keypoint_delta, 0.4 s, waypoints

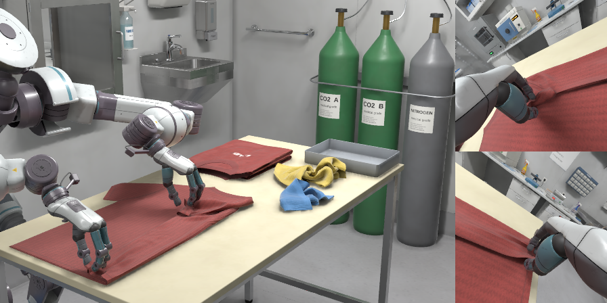R -331 727 1454, 12 99 -9, 80 -16 -58, 23, tips 21 37 153, 30 80 154, 6 80 154. L -133 726 1867, 14 99 -3, -96 14 25, 22, tips 22 -37 153, 30 -79 155, 6 -80 154. Base. Camera 764, 0 29 96, 100 0 0

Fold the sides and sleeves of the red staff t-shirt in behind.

R469495522468498525476510519t500500500i500500500m500500500 L461496501462495513470508507t500500500m500500500
